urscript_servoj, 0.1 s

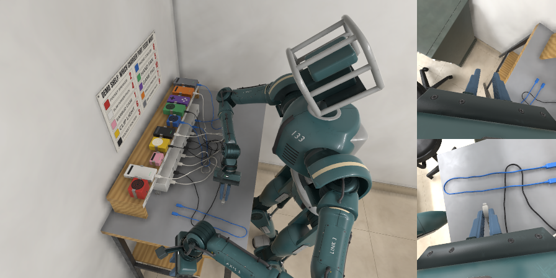R joints 60 36 -97 121 45 -54 23, 334 -1 59, 17 47 -86, 94 -33 1, 11. L joints 81 64 -84 104 69 -70 43, 534 322 204, 43 0 -90, 0 -100 0, 28. Torso joints 425. Base. Camera 446 636 1060, -5 -70 -71, -100 8 -1
servoj([1.0531, 0.6286, -1.6931, 2.1201, 0.7777, -0.9502, 0.3975]) # right
rq_move(228) # right
servoj([1.4127, 1.1193, -1.4625, 1.8201, 1.1973, -1.2202, 0.7584]) # left
rq_move(190) # left
set_torso([0.425])
set_base([0.000, 0.000, 0.0000])

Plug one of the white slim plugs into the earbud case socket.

servoj([1.1826, 0.7240, -1.6523, 2.1842, 0.9689, -0.9628, 0.3165]) # right
rq_move(254) # right
servoj([1.4103, 1.1193, -1.4637, 1.8200, 1.1950, -1.2173, 0.7595]) # left
set_torso([0.426])
set_base([0.000, 0.000, -0.0002])
